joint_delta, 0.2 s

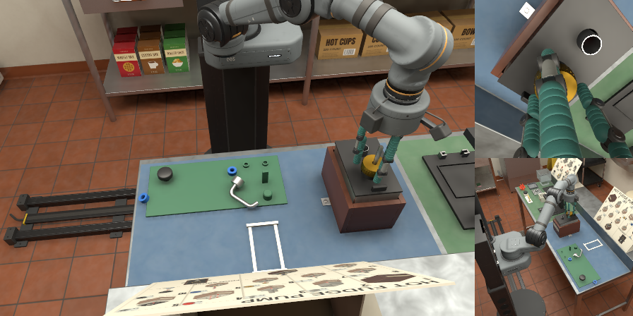R joints 16 -54 53 48 -28 95 105, 589 262 952, -1 0 -100, -100 9 1, 58. Torso joints 734. Base. Camera 1081 -63 1571, -66 3 -75, 8 100 -3

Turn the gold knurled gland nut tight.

R482521489523504486229500 B500500500
